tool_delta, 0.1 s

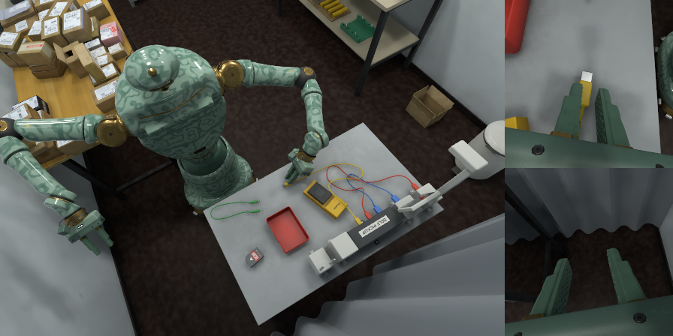R -622 926 170, 43 67 -61, -82 0 -58, 40. L 36 1074 460, -51 76 -41, -35 25 90, 16. Base. Camera 1104, -10 90 43, 99 11 0

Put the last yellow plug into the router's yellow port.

R500500500 L498493503499499500500
